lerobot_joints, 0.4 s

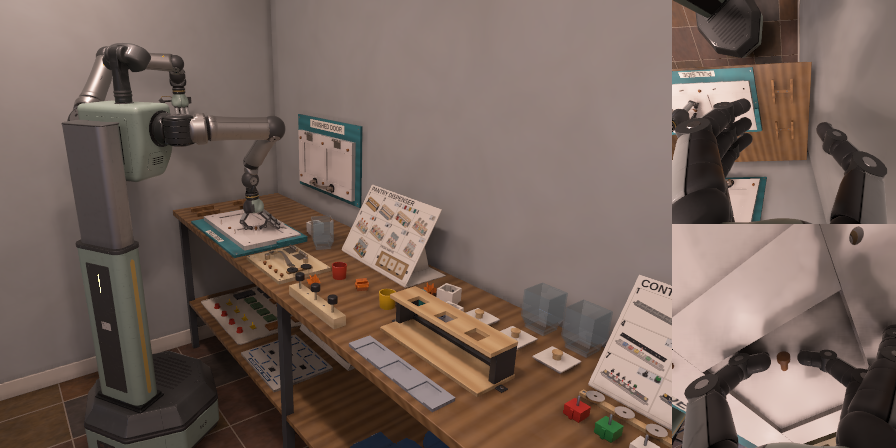R joints 91 46 -128 106 -55 -13 -153, 453 -285 845, 3 -5 -100, 51 -86 6, 27, tips 0 -23 128, 23 103 129, 0 22 130, -23 102 130. L joints 139 19 -133 83 -76 49 13, 577 191 1272, -1 0 -100, 63 77 -1, 76, tips 0 48 145, 23 -46 147, 0 -46 146, -23 -46 147. Torso joints 826. Base. Camera -1406 -1533 1619, 86 39 -32, 42 -91 0
{"right_j1.pos": 90.9, "right_j2.pos": 45.6, "right_j3.pos": -128.2, "right_j4.pos": 106.5, "right_j5.pos": -54.9, "right_j6.pos": -12.6, "right_j7.pos": -152.9, "right_grip.pos": 22, "right_thumb_x.pos": 0.0, "right_thumb_y.pos": -23.0, "right_thumb_z.pos": 127.7, "right_index_x.pos": 23.0, "right_index_y.pos": 102.8, "right_index_z.pos": 128.8, "right_middle_x.pos": 0.0, "right_middle_y.pos": 21.8, "right_middle_z.pos": 130.5, "right_ring_x.pos": -23.0, "right_ring_y.pos": 101.6, "right_ring_z.pos": 130.1, "left_j1.pos": 139.4, "left_j2.pos": 18.7, "left_j3.pos": -132.8, "left_j4.pos": 82.7, "left_j5.pos": -75.6, "left_j6.pos": 48.9, "left_j7.pos": 12.7, "left_grip.pos": 60, "left_thumb_x.pos": 0.0, "left_thumb_y.pos": 48.0, "left_thumb_z.pos": 144.5, "left_index_x.pos": 23.0, "left_index_y.pos": -45.8, "left_index_z.pos": 146.7, "left_middle_x.pos": 0.0, "left_middle_y.pos": -45.7, "left_middle_z.pos": 146.3, "left_ring_x.pos": -23.0, "left_ring_y.pos": -45.9, "left_ring_z.pos": 146.9, "t1.pos": 826.0, "forward.pos": 0.0, "left.pos": 0.0, "turn_left.pos": 0.0}

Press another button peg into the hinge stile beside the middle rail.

{"right_j1.pos": 90.8, "right_j2.pos": 45.7, "right_j3.pos": -128.3, "right_j4.pos": 106.2, "right_j5.pos": -54.7, "right_j6.pos": -12.5, "right_j7.pos": -153.1, "right_grip.pos": 23, "right_thumb_x.pos": 0.0, "right_thumb_y.pos": -24.1, "right_thumb_z.pos": 130.2, "right_index_x.pos": 23.0, "right_index_y.pos": 102.8, "right_index_z.pos": 128.8, "right_middle_x.pos": 0.0, "right_middle_y.pos": 21.4, "right_middle_z.pos": 130.7, "right_ring_x.pos": -23.0, "right_ring_y.pos": 104.8, "right_ring_z.pos": 126.4, "left_j1.pos": 139.4, "left_j2.pos": 18.5, "left_j3.pos": -132.8, "left_j4.pos": 82.5, "left_j5.pos": -75.7, "left_j6.pos": 49.0, "left_j7.pos": 12.6, "left_grip.pos": 61, "left_thumb_x.pos": 0.0, "left_thumb_y.pos": 48.1, "left_thumb_z.pos": 144.4, "left_index_x.pos": 23.0, "left_index_y.pos": -46.2, "left_index_z.pos": 146.7, "left_middle_x.pos": 0.0, "left_middle_y.pos": -46.1, "left_middle_z.pos": 146.3, "left_ring_x.pos": -23.0, "left_ring_y.pos": -46.2, "left_ring_z.pos": 146.9, "t1.pos": 825.6, "forward.pos": 0.0, "left.pos": 0.0, "turn_left.pos": 0.0}
